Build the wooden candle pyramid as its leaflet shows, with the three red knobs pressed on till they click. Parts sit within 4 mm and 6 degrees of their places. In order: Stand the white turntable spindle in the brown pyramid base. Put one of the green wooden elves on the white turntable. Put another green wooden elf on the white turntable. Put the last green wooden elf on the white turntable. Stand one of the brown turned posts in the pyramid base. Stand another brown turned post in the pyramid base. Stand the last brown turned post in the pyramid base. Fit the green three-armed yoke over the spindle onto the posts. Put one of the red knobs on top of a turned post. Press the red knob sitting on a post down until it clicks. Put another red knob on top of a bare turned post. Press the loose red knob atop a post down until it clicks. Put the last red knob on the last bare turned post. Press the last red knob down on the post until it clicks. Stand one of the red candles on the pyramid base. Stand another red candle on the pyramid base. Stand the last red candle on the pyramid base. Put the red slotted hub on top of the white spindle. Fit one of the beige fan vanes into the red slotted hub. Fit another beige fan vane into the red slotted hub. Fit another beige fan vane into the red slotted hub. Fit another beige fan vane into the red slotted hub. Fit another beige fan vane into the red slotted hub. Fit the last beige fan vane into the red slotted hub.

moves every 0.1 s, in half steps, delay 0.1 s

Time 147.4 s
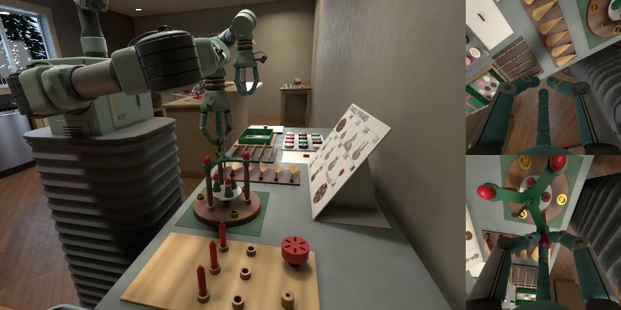C518 R487547430500600501418500557014t500486646i513508646m487507646e471493361 L513518495500600500474500404014t500515647i513492647m487492647e480473556

hold
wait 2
R498502500
R498506500
R500510500
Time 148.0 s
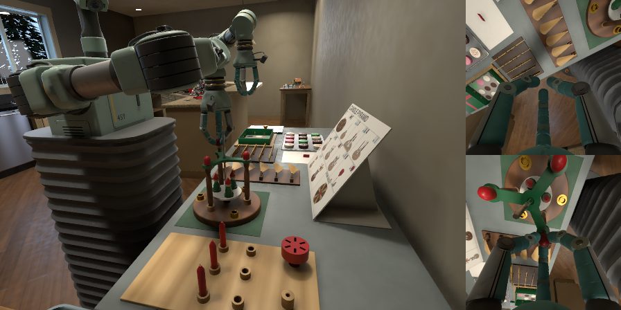C518 R487547430500600501418500557014t500486646i513508646m487507646e471493361 L513518495500600500474500404014t500515647i513492647m487492647e480473556

R500512498
R498512498t500511494i484492490
R498510498
R498510498
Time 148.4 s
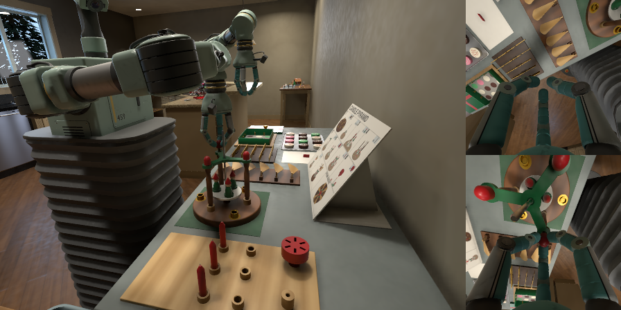C518 R487550430500600501418500557014t500486646i513508646m487507646e472495361 L513518495500600500474500403014t500515647i513492647m487492647e480473556

R498510498
R496510498
R496508498
hold
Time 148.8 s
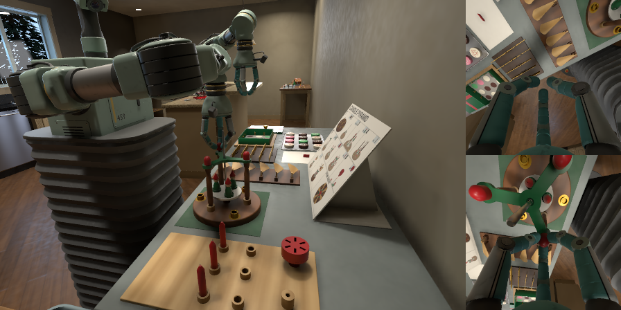C518 R488551430500600501418500557014t500486646i513508646m487507646e472496361 L513518495500600500474500404014t500515647i513492647m487492647e480473556

hold
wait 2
Rt500506497i492496496m508496496
R498496498t500501500i499500500m501500500
R498494498t500498500i501501500m499501500
